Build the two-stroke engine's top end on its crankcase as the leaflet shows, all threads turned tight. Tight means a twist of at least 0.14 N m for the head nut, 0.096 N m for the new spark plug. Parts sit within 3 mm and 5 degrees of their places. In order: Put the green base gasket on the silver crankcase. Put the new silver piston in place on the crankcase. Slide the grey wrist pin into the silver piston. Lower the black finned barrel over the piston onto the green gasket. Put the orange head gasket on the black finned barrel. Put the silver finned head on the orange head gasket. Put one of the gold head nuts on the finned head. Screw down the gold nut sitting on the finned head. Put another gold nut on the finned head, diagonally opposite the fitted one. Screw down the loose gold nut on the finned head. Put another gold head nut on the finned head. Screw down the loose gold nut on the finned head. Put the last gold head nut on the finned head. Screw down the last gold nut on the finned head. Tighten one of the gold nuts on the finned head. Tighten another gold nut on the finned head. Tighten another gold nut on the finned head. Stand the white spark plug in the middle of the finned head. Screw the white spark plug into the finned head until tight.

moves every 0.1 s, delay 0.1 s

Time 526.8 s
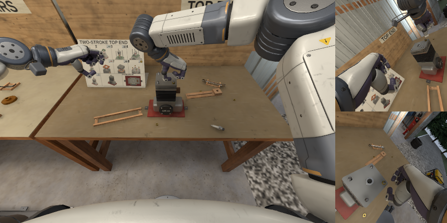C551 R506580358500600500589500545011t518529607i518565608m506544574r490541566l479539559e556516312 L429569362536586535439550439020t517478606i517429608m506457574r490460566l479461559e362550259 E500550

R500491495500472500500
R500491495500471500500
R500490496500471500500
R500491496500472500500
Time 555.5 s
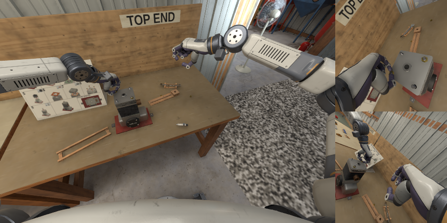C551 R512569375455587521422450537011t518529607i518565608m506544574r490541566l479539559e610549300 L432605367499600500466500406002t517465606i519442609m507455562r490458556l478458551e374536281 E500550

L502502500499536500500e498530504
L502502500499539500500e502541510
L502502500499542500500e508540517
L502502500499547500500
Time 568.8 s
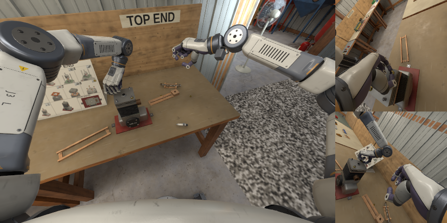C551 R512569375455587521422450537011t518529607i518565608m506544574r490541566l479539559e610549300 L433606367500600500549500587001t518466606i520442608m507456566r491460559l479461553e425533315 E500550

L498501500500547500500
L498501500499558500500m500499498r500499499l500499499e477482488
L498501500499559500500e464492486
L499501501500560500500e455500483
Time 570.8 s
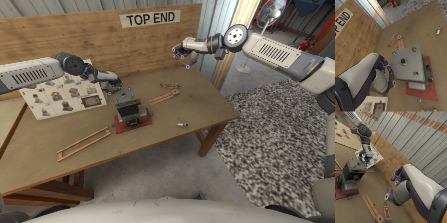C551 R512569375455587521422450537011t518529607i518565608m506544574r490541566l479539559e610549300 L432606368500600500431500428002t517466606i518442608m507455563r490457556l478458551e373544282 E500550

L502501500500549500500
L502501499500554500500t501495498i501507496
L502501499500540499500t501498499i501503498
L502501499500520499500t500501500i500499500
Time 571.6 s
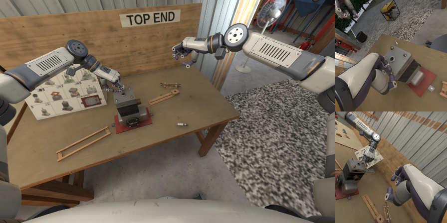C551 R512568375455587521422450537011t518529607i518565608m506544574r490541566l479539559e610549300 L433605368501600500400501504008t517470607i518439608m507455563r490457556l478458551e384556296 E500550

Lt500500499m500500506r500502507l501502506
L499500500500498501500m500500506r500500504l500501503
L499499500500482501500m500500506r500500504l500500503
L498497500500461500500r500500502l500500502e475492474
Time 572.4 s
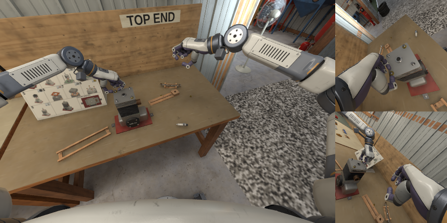C551 R512569375455587521422450537011t518529607i518565608m506544574r490541566l479539559e610549300 L433605368500600500420500440011t517471606i517435608m507456574r490459564l478460558e373552283 E500550

L500500500500459500500e495487492
Re500504500 L500500500500459500500r500501501l500501501e498491497
L500500500500458500500
L500500499500456500500
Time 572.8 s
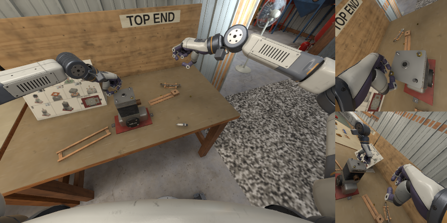C551 R512569375455587521422450537011t518529607i518565608m506544574r490541566l479539559e610550300 L432605367500600500460500408011t517471606i517435608m507456574r490460565l479460559e372549280 E500550

L499500500500452500500
L500500500500447500500
L500500500500444500500e527497533
L501500500500443500500
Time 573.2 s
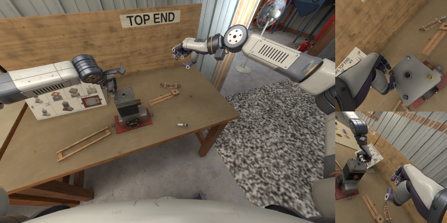C551 R512569375455587521422450537011t518529607i518565608m506544574r490541566l479539559e610550300 L432605367501600500535500406011t517471606i517435608m507456574r490460566l478461559e379549290 E500550

L501501500500442501500e538498537
L501502499499443501500
L501502499499444501500e541495531
L502503498498445500500t501496500i501505500e542484527
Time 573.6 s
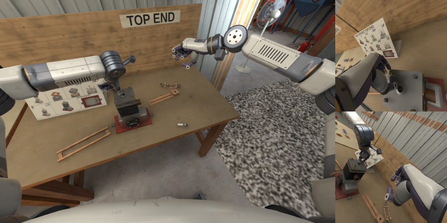C551 R512569375455587521422450537011t518529607i518565608m506544574r490541566l479539559e610550300 L432605367500600501587500451011t517471606i517435608m507456574r490460566l478461559e390548301 E500550

L501501499499463500500e530482517
Lt500496500i500505500
L499500499499497500500i500505500
Lt500498500i500501500
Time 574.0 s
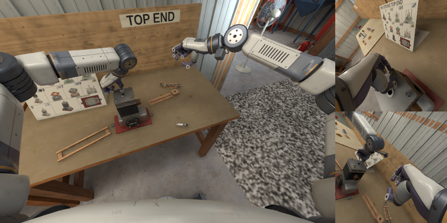C551 R512569375455587521422450537011t518529607i518565608m506544574r490541566l479539559e609550300 L433606366500600501600500501005t518468606i518439608m507456574r490460566l478461559e401543308 E500550

L500500500500500500500i500499500
Lt500501500i500501499
Lt500498499i501505498m500500499r500500499l501500499
Lt501495497i502508496m500500497r500500497l501499497
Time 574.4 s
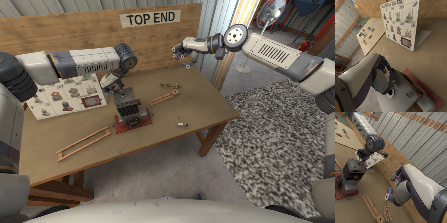C551 R512569375455587521422450537011t518529607i518565608m506544574r490541566l479539559e610550300 L433606366500600500600500502003t518466606i518440608m507456574r490460566l478461559e402543308 E500550

Lt501494497i502509496
Lm500500497r500500497l501499497
Lt500494497m500500497r500500497l501500498
Li501508496m500500497l500500498
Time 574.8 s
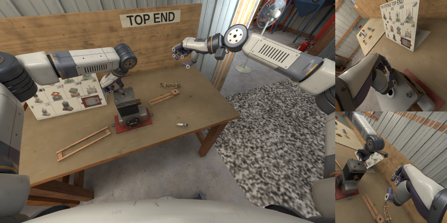C551 R512569375455587521422450537011t518529607i518565608m506544574r490541566l479539559e610550300 L433606366500600500600500502002t518466606i519442608m507456571r490460563l479460556e402543308 E500550

Lm500500497r500500497l500500498
Lm500500497l500500498
Lm500500497r500499497l500499498
L501500501500510500500e496493497
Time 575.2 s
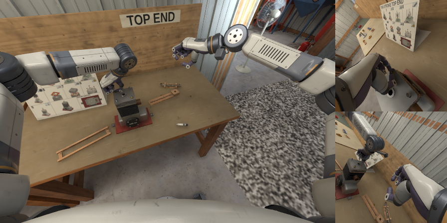C551 R512569375455587521422450537011t518529607i518565608m506544574r490541566l479539559e610550300 L433606366500600500600500502002t518466606i519442608m507456566r490460559l479460553e402543308 E500550

L500501501500530500500m500500497r500499498l500499498e484484488
L500501501500547500500
L500501501500554500500
L500500501500555500500m500499499r500499499l500499499
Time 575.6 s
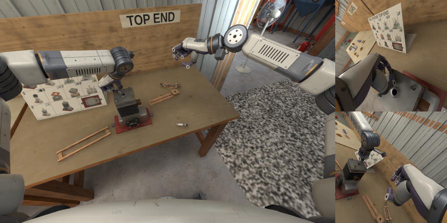C551 R512569375455587521422450537011t518529607i518565608m506544574r490541566l479539559e610550300 L432606367500600500594500466002t518465605i519442608m507456563r490459557l478459552e396539304 E500550

L500500501500555500500
L501501501500555500500
L501501501500555500500r499498499e470504467
L501500501500553500500
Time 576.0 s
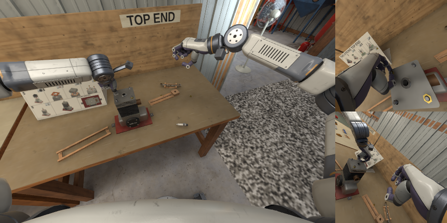C551 R512569375455587521422450537011t518529607i518565608m506544574r490541566l479539559e610550300 L432606367500600500544500410002t517465605i519442608m507455562r490458556l478458551e381541291 E500550

L502500501500547500500
L502500500500542500500
L502500500500540500500
L502500500500539499500
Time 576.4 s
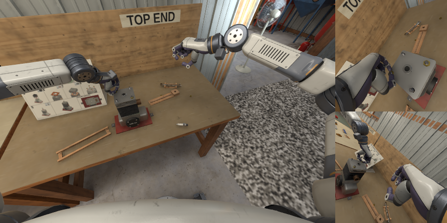C551 R512569375455587521422450537011t518529607i518565608m506544574r490541566l479539559e610550300 L432606367500600500470500405002t517465606i519442608m507455562r489457556l478458551e373543281 E500550

L502500500500538499500
L502500501500540500500e503521507
Re500498500 L502500500501542501500e508531514
L502500500500546500500e515532520
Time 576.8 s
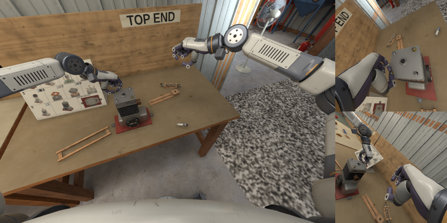C551 R512569375455587521422450537011t518529607i518565608m506544574r490541566l479539559e610550300 L433606368500600500424500435002t517466606i519442608m507455562r489457556l478458551e374551284 E500550

L502501500500550500500
L502501500500546500500t501496498i501505497
L502500499500527500500t500499500i500501500
L502501499500510500500t499502500i500498500
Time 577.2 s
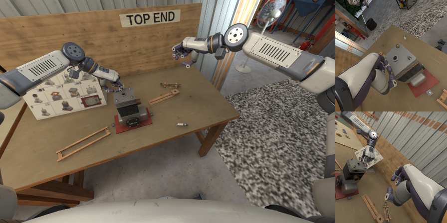C551 R512569375455587521422450537011t518529607i518565608m506544574r490541566l479539559e610549300 L433605368501600500400501491003t519467606i519442608m507455562r489457556l478458551e382557293 E500550

L501501499t499504501i500496500
Lt498506500i499492500m500501502r500501501l500501501
Li499494500m500501506r500501502l501503503
Lt500501499i499497500r500502506l501502505
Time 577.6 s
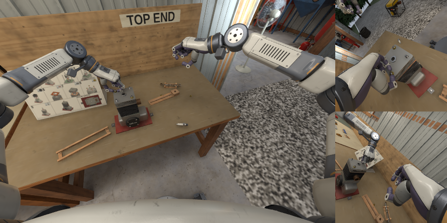C551 R512569375455587521422450537011t518529607i518565608m506544574r490541566l479539559e610549300 L433605368501600500400501495009t518471607i519438608m507455563r489457556l478458551e383557294 E500550

Lm500500506r500501504l501501503
Lm500500506r500501506l500499504
L499497500t500499500r500501505l501501504
L499496500m499500503l501501504
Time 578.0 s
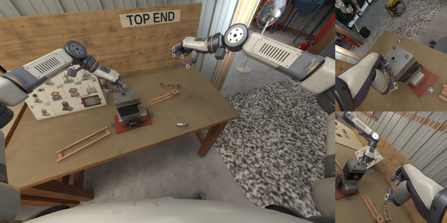C551 R512569375455587521422450537011t518529607i518565608m506544574r490541566l479539559e610549300 L433605368501600500400501495011t518472606i518435608m507456571r490459561l478460555e383557294 E500550

L500497500
Lm500500501r500500501
hold
hold
hold
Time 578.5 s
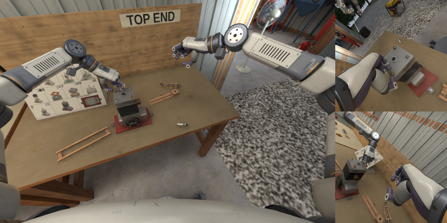C551 R512569375455587521422450537011t518529607i518565608m506544574r490541566l479539559e610549300 L433604368501600500400501495010t518471606i518435608m506456574r490460566l479461559e382557294 E500550

B500500502
B500500510
B500500522
B500500535
Li501506498 B500500546
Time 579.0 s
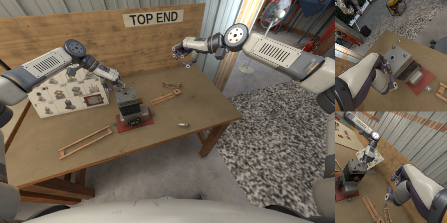C551 R512569375455587521422450537011t518529607i518565608m506544574r490541566l479539559e608549302 L434604368500600500400501495013t518471606i517430609m506456574r490460566l479461559e380557292 E500550

B500500556
B500500565
B500500571
B500500575
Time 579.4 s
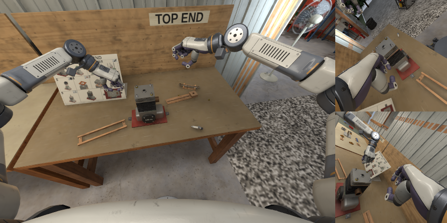C551 R512569375455587521422450537011t518529607i518565608m506544574r490541566l479539559e608549303 L433604368501600500400501495010t517471606i518435608m506456574r490460566l479461559e380557290 E500550

B500500577
B500500577
B500500574
B500500569
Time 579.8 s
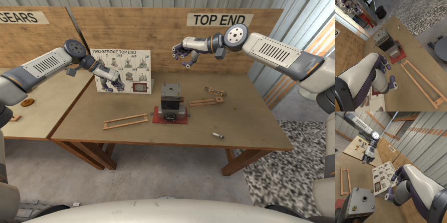C551 R512569375455587521422450537011t518529607i518565608m506544574r490541566l479539559e610549300 L433604368501600500400501495010t518471606i518435608m506456574r490460566l479461559e382557294 E500550

B500500561
B500500552
B500500543
B500500530
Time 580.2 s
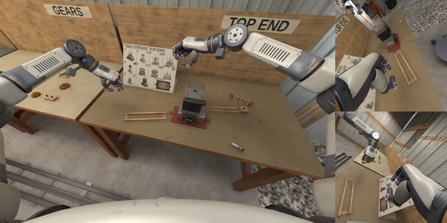C551 R512569375455587521421450537011t518529607i518565608m506544574r490541566l479539559e609549302 L433604368501600500400501495010t518471606i518435608m506456574r490460566l479461559e381557292 E500550

B500500517
hold
hold
hold
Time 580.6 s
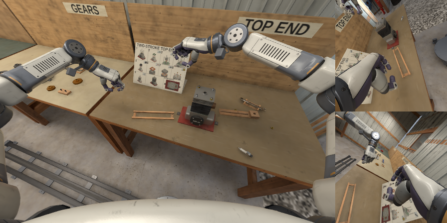C551 R512569375455587521421450537011t518529607i518565608m506544574r490541566l479539559e610549300 L433604368501600500400501495010t518471606i518435608m506456574r490460566l479461559e383557294 E500550

hold
hold
R507504498500501499500t500499500i500501500 L504498501500499498500
R517509497499503499500 L511495502500497496500
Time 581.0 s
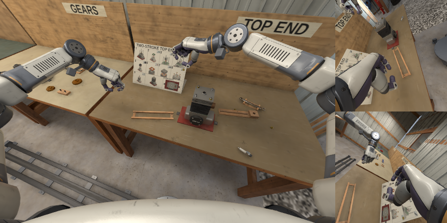C551 R512569375455587521422450537011t518529607i518565608m506544574r490541566l479539559e610549300 L433604368501600500400501495010t518471606i518435608m506456574r490460566l479461559e382557294 E500550

R534518494498506497500 L522491504501494492500
R547525491497508496500 L532487506502490489500
R556530488497510495500e531501466 L543482508503488485500
R560533487497511495500e532502461 L551478509504486483500
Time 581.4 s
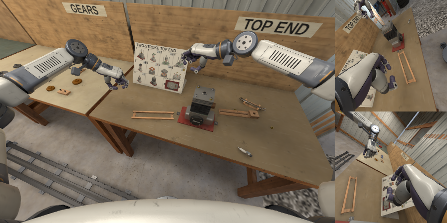C551 R524575373460589522423454544012t518528607i518566608m506544575r490541566l479539559e618551293 L442601369511599502401511487010t518471606i518435608m506456574r490460566l479461559e383558294 E500550

R561533487497511495500e528505462 L554478509505486482500
R562535488496510495500e525507462 L554478509506485482500
R562534488495510495500e521505464 L549481509506487484500
R562533488495511495500e517505465 L541484508505489486500
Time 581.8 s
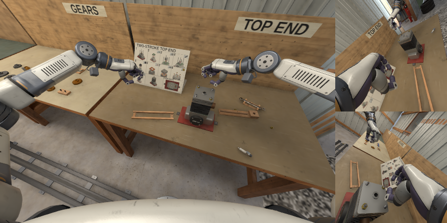C551 R552591367471593524428462559012t518528607i518566608m506544575r490541566l479539559e631553274 L466591374535593514413538468010t518471606i518435608m506456574r490460566l479461559e384561295 E500550

R562534488495511495500e515506466 L530488506504492490500
R561533488495510496500e512504470 L518492503502495494500
R560533489495510496500 L508497501501497497500
R561533489496511495500
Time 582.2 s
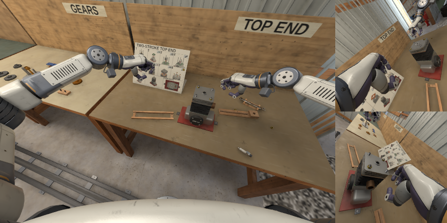C551 R575603363479595521435470570012t518528607i518566608m506544575r490541566l479539559e636555263 L477586377544587522422549462010t518471606i518435608m506456574r490460566l479461559e385562296 E500550

R562534489495511495500 L500501500
R561534488495511496500
R562534488495511496500
R561534489495511496500
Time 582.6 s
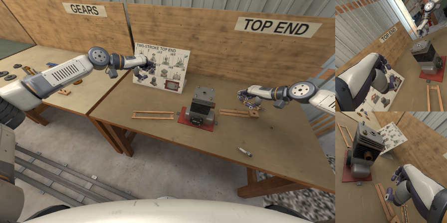C551 R604619357488598517447480582012t518528607i518566608m506544575r490541566l479539559e639557253 L478586377545587523423550461010t518471606i518435608m506456574r490460566l479461559e385562296 E500550

R562534489495511497500
R562534488494511497500
R563534488494511497500
R561533489494510497500e498505509
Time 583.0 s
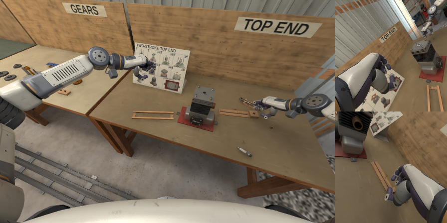C551 R630633352494599510460488591012t518528607i518566608m506544575r490541566l479539559e639559251 L478586377545587523423550461010t518471606i518435608m506456574r490460566l479461559e385562296 E500550

R559532490495510497500
R553528492495509497500
R540522493496507498500
R525514495498505498500
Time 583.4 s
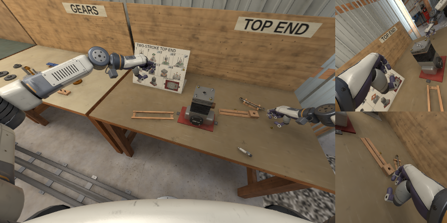C551 R651644349498600504471496596012t518528607i518566608m506544575r490541566l479539559e638561256 L478586377545587523423550461010t518471606i518435608m506456574r490460566l479461559e385562296 E500550

R511506498
R504501499
hold
R500500500
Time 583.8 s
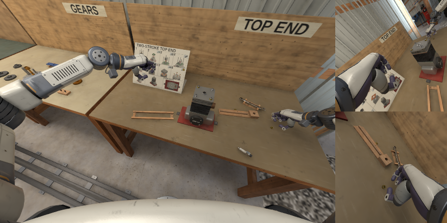C551 R658648347499600502475498597012t518528607i518566608m506544575r490541566l479539559e637563258 L478586377545587523423550461010t518471606i518435608m506456574r490460566l479461559e385562296 E500550

hold
hold
R499502500500503500500
R499504500500506500500
R500508500500512500500
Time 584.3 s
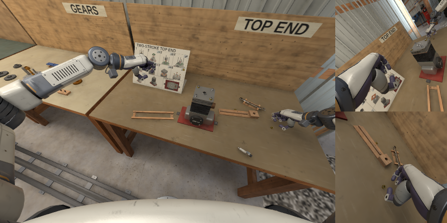C551 R658648347500600502477498597012t518528607i518566608m506544575r490541566l479539559e637563257 L478586377545587522423550461010t518471606i518435608m506456574r490460566l479461559e385562296 E500550

R500511500499517500500
R500515500499522500500
R500516500500524500500e500493506
R500514501501521500500
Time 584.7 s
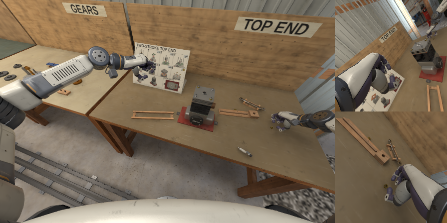C551 R658654347500600501503499600012t518528607i518566608m506544575r490541566l479539559e637562258 L478586377545587522423550461010t518471606i518435608m506456574r490460566l479461559e385562296 E500550

R500510501501516500500
R500510500500510500500
R499511500
R500508500
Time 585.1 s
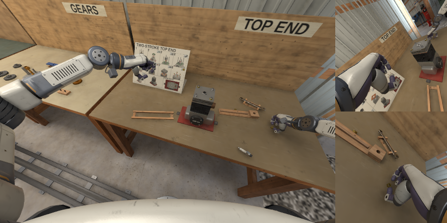C551 R658658348500600502523498597012t518528607i518566608m506544575r490541566l479539559e636560261 L478586377545587522423550461010t518471606i518435608m506456574r490460566l479461559e385562296 E500550

hold
hold
hold
hold
R501501500
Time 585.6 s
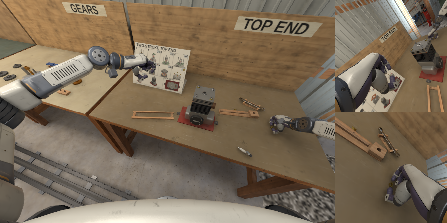C551 R658659347501600501523498597012t518528607i518566608m506544575r490541566l479539559e636560261 L478586377545587522423550461010t518471606i518435608m506456574r490460566l479461559e385562296 E500550

R501503500t500505500i500494500
hold
hold
Ri501495500
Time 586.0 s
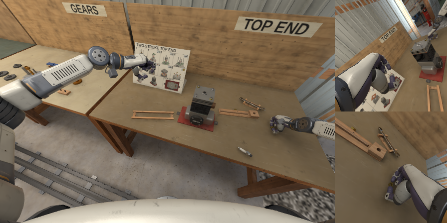C551 R658660348500600502523498597005t518532607i518561608m506544575r490541566l479539559e636561262 L478586377545587523423550461010t518471606i518435608m506456574r490460566l479461559e385562296 E500550

Rt500501500i501495500
Rt500502500i501495500
Rt500499500i500499500
Rt500502498i500498498m500500498r500500499l500500499
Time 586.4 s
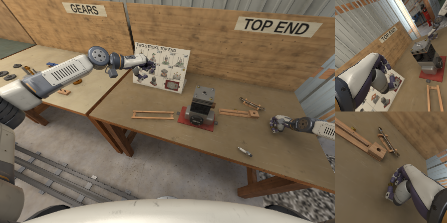C551 R658660348500600502523498597003t517533607i519558608m506544575r490541566l479539559e636561262 L478586377545587522423550461010t518471606i518435608m506456574r490460566l479461559e385562296 E500550

Rm500500497r500500497l501500497
Rt500504498i500496498m500500497
Rm500500497r500500497
R501501500m500500497r500500497l500500498
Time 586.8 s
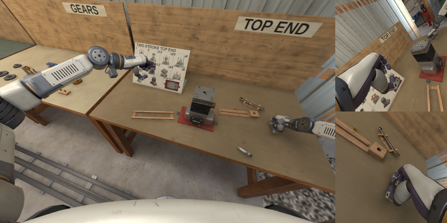C551 R658660348500600502523498597002t518534606i518558607m506544572r490540563l479539557e636561262 L478586377545587522423550461010t518471606i518435608m506456574r490460566l479461559e385562296 E500550

Rm500500497l500500498
Rt500502499m500500497r500500497l500501498
hold
R500499500m500500497r499501498l500501498
R500495500
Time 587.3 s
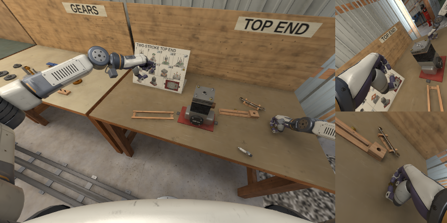C551 R658660348501600502523498597002t518534606i518558607m506544567r491540559l479540554e636561262 L478586377545587523423550461010t518471606i518435608m506456574r490460566l479461559e385562296 E500550

R499487500
R497477500500499500500m500501499r500501499l500501499
R490469501500494500500
R480467502500486500500
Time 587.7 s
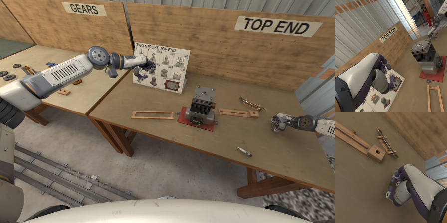C551 R657653348501600501522498598002t518534606i518558608m506544565r490542558l478541552e638557257 L478586377545587522423550461010t518471606i518435608m506456574r490460566l479461559e385562296 E500550

R470463503500479501500
R461456504500474501500
R456450505500471501500
R454448505500469500500
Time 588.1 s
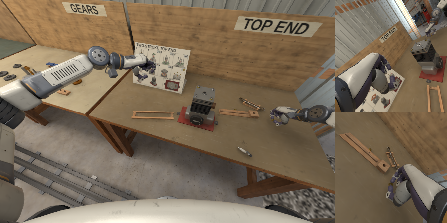C551 R644637349500600502491498600003t518534606i518558608m506545565r490542558l478541552e639554250 L478586377545587522423550461010t518471606i518435608m506456574r490460566l479461559e385562296 E500550

R453449505500469500500
R451450506500469501500
R446456506499468501500
R441464507499468501500
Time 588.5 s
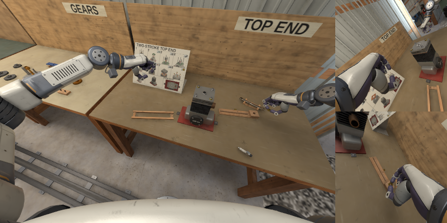C551 R625616351500600502450498586003t518534606i518558608m506545565r490542558l478541552e639552252 L478586377545587522423550461010t518471606i518435608m506456574r490460566l479461559e385562296 E500550

R436474507499469501500e492492528
R433482508500470501500e490492535
R432487508500471500500e487492538
R431489507500471500500
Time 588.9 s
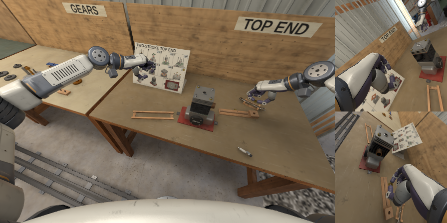C551 R602607353499600501421498561003t518534606i518558608m506545565r490542558l478541552e637550261 L478586377545587522423550461010t518471606i518435608m506456574r490460566l479461559e385562296 E500550

R432489507500472501500
R431488507499471501500
R431488508499471500500e470495548
R432488508500471500500e465494548
